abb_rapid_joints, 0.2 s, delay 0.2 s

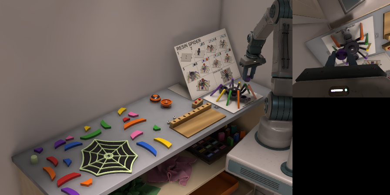R joints 58 26 9 110 -3 39 -22, 374 -377 134, 9 -5 -99, 45 89 -1, 35. Torso joints 543. Base. Camera -399 1453 1108, 54 -68 -50, -78 -62 0
MoveAbsJ [58.1,25.8,8.6,110.0,-2.7,39.1,-21.8], vmax, fine, tool0;
g_MoveTo 34.8;
Set_torso [542.6];
Set_base [0.0,0.0,0.0];

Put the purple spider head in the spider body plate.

MoveAbsJ [60.6,26.8,12.9,118.5,-4.1,30.9,-34.8], vmax, fine, tool0;
g_MoveTo 25.1;
